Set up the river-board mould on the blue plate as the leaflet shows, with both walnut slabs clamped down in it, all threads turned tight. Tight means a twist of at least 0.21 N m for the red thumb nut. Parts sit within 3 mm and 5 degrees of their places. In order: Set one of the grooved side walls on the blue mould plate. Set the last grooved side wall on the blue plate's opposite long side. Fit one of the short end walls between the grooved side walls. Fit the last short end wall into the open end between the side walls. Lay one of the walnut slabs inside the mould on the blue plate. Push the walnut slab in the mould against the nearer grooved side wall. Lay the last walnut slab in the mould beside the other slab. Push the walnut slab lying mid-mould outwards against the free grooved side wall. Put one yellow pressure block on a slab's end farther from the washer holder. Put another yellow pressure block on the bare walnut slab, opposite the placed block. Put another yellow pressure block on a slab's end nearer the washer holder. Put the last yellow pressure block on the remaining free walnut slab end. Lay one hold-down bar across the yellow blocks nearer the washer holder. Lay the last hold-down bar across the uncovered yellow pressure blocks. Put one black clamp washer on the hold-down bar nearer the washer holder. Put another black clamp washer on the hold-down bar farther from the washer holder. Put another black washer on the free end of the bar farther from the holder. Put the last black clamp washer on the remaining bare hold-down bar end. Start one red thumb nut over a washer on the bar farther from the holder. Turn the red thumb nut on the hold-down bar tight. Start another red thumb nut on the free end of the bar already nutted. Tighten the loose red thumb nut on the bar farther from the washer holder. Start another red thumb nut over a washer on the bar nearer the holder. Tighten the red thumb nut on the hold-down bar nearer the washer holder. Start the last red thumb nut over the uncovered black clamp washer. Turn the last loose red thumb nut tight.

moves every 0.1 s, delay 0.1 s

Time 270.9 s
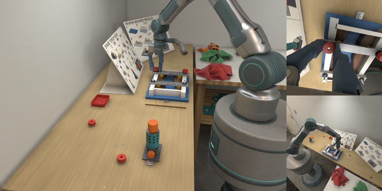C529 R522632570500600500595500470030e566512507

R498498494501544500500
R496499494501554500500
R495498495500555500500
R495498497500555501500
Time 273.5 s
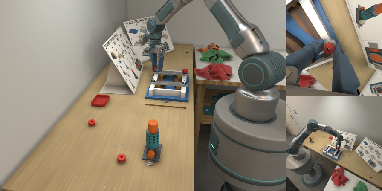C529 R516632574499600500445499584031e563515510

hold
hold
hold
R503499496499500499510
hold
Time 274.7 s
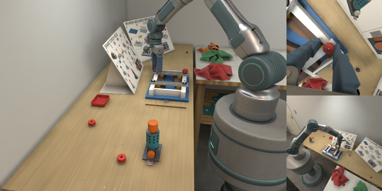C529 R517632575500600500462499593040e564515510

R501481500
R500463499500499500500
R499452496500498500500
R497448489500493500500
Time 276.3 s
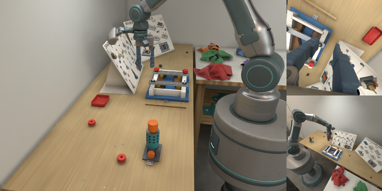C529 R496609520501600501400501492043e564495477

R474511454499468501500
R473511454499468501500
R472511455499468500500
R471512456499468500500
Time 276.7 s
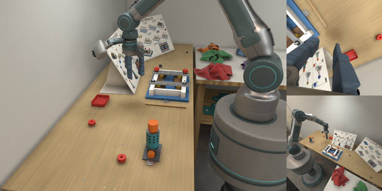C529 R484614500500600501416501446043e557496470

R470514457499468500500
R469515457499469500500
R468515458499469501500
R468515459499469501500
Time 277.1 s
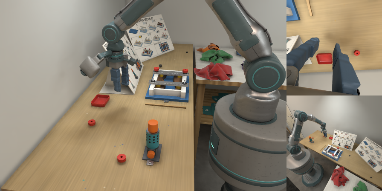C529 R470621482501600501452501413043e547502463

R468515460499469501500
R467517460499469500500
R467517462499470500500
R469517466499473501500
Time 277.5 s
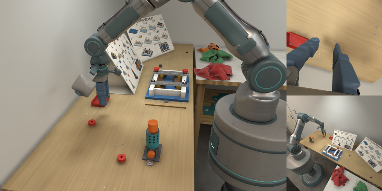C529 R455628464501600501498501400043e536510456

R474516472500478501500
R485517483500486501500
R494517493499494501500
R499510500
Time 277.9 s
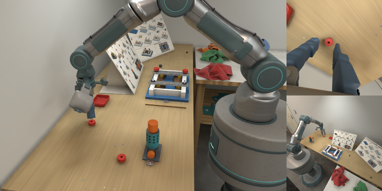C529 R446636454500600501526501403043e527520450

R500503501
R501499500500500500500
hold
hold
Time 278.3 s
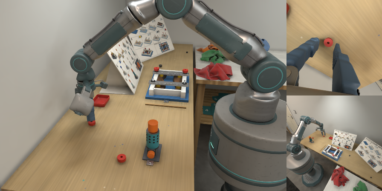C529 R445638453500600500527500404043e525522451

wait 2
R501499501
R501499502
hold
R501499501
hold
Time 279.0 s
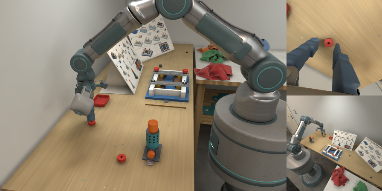C529 R445638454500600500527500404043e525522451

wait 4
R502507500
R502515500
R502519500
R501518501
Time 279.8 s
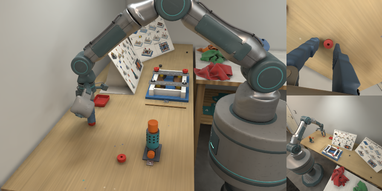C529 R446642454500600500526500404043e524524451

R501512502
R501505503
R501500502
hold
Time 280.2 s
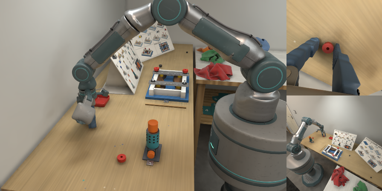C529 R446648455500600500527500404043e522527451

R501499500500500501460
R500499500500500501460
R501498500500500500460
R501498500500500500468
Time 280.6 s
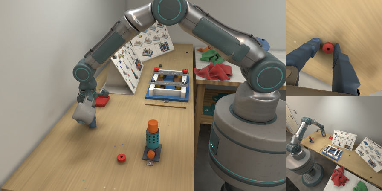C529 R445648455500600500527500404032e522527451

hold
hold
hold
R505491505500498500500
R510483510500494500500
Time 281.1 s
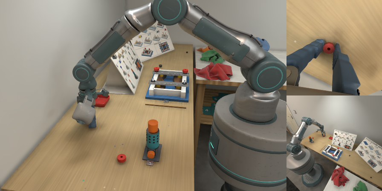C529 R445648455500600500527500404030e522527451

R519482522500487500500
R528487533500481499500
R534489540500477499500
R535488542500476499500
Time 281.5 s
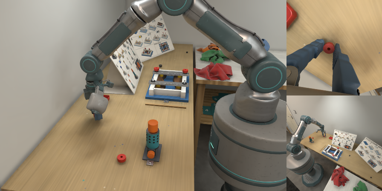C529 R453642464499600500544500410030e528519456

R536487542500475499500
R536488541500475499500
R536488541501475499500
R536488542501475499500
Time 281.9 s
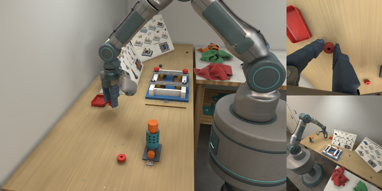C529 R468637482499600499574500433030e538510465

R536488542501476499500
R536489542501476499500
R536488541501475499500
R536488541500475499500
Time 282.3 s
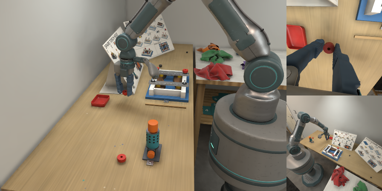C529 R484633501499600500594501465030e548504473

R535488542500475499500
R536488542501475499500
R536488541501475500500
R535488540501476500500
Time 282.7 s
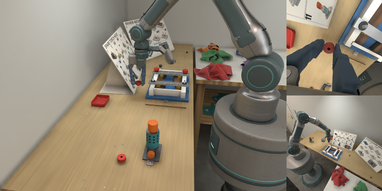C529 R499628519500600499600500503030e558500481

R532489538501478499500
R528492533501480499500
R519499522501487499500
R510505510501494500500
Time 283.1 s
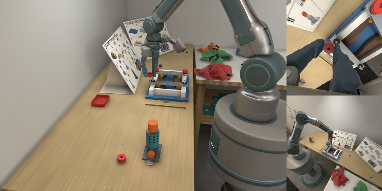C529 R513624536499600499593501536030e566498487

R503505503501498500500
R501501500
hold
hold
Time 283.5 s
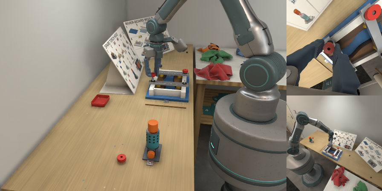C529 R515626539500600500591500542030e566499489

hold
hold
R500499498
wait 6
R501501498
R502504498
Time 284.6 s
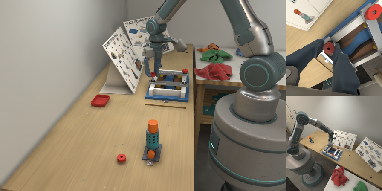C529 R515626539500600500591500541030e566499489

R502506498
R502506499
R501503499
hold
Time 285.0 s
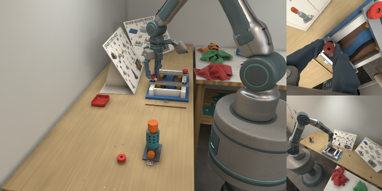C529 R516629538500600500591500541030e565500490

hold
hold
R501502499
R501505498500504500500
R502504496500524500500
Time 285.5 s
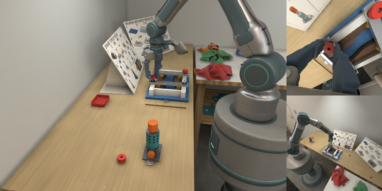C529 R516630538500600500591500541030e565500490

R502501493500546500500
R501500492500556500500
R499500491500558500500
R497500492500558501500
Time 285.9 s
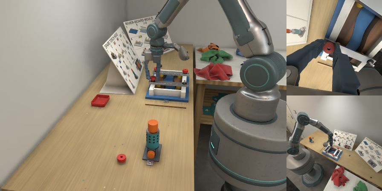C529 R516631536500600500599500485030e565500489

R496500493500557501500
R495500494500557501500
R494500495500558501500
R493500497500558501500
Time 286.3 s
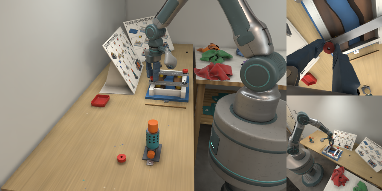C529 R514631534501600501552500414030e564500488

R493500498501557501500
R493500500501557501500
R493500502501558501500
R494500503501558501500
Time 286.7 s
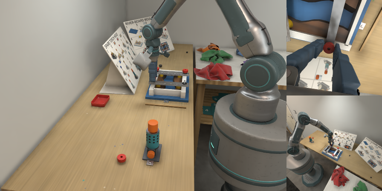C529 R511631533501600500467500405030e562501488

R495500505502558501500
R496500506502558501500
R498500506502557500500
R499500507502557500500
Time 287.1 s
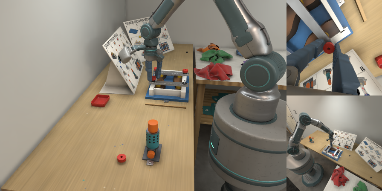C529 R509631535500600499406500465030e561502490

R501500507502558500500
R503500506502558500500
R504500506501558499500
R506500505501558499500
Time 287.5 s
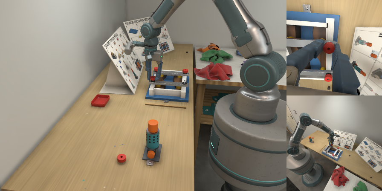C529 R509631538499600499413500549030e561503491

R507500503501558499500
R507500502501558499500
R508500500501558499500
R508500499500558499500
